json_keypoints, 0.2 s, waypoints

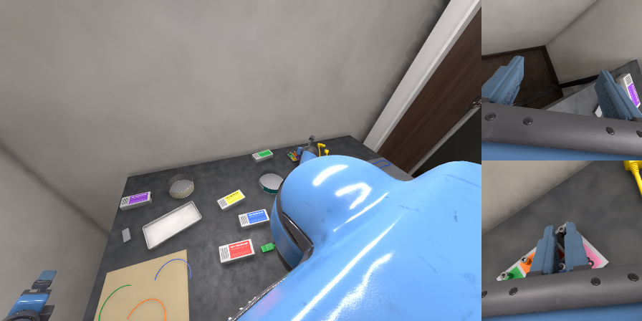R 377 -954 35, 43 -71 -56, -86 -51 0, 14. L 549 263 130, 81 8 -58, 40 -79 45, 94. Base. Head -46 41. Camera 88 -61 694, 52 -54 -66, -72 -69 0
{"right": {"points": [325.7, -868.9, 101.9, 391.6, -945.4, 34.8, 362.4, -962.8, 34.7]}, "left": {"points": [451.3, 253.3, 198.9, 571.7, 217.8, 155.5, 525.8, 308.4, 103.8]}, "base": [0.0, 0.0, 0.000], "head": [-0.808, 0.722]}

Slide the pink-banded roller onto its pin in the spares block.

{"right": {"points": [325.8, -866.3, 115.1, 391.9, -942.2, 47.6, 363.0, -959.9, 47.7]}, "left": {"points": [451.3, 253.5, 198.9, 571.8, 218.0, 155.4, 525.9, 308.6, 103.7]}, "head": [-0.807, 0.722]}
